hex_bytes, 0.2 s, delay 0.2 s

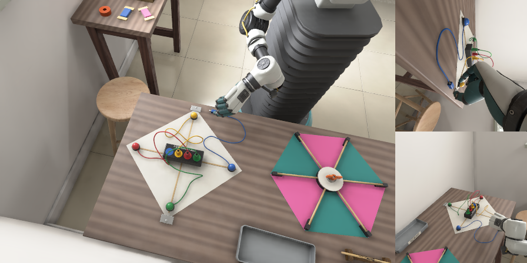R 106 747 488, -67 71 22, -30 0 -95, 15, tips 15 26 124, 15 67 125, 6 44 75, -10 40 66, -21 40 59. Base. Camera 785, 4 89 46, 100 -4 0

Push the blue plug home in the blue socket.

8477F18487EC8037ECE218008087FF7F380B8008008007F4800800800800800800800800800
